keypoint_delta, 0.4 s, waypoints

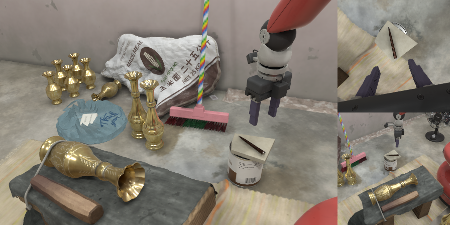R 232 454 658, -1 100 1, 85 0 53, 60. Camera 711, -2 55 84, 100 4 0

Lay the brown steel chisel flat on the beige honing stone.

R500497500500501500500501500
